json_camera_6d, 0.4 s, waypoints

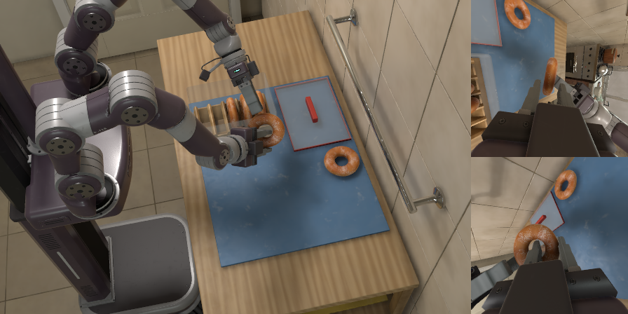R 78 -42 1484, 59 -16 79, 1 98 19, 36. L 54 -128 1477, 41 90 13, -11 19 -98, 36. Base. Camera 1392, -8 -56 -83
{"right": {"position": [0.078, -0.042, 1.484], "rotation": [0.811, 0.106, -0.576, 0.009, 0.981, 0.193], "gripper": 0.036}, "left": {"position": [0.054, -0.128, 1.477], "rotation": [0.904, -0.391, -0.173, -0.107, 0.186, -0.977], "gripper": 0.036}, "base": [0.000, 0.000, 0.000]}

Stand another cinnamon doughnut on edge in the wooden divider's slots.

{"right": {"position": [0.078, -0.042, 1.484], "rotation": [0.811, 0.107, -0.575, 0.008, 0.981, 0.194], "gripper": 0.034}, "left": {"position": [0.066, -0.104, 1.480], "rotation": [0.901, -0.397, -0.176, -0.114, 0.175, -0.978], "gripper": 0.036}, "base": [0.000, 0.000, 0.000]}
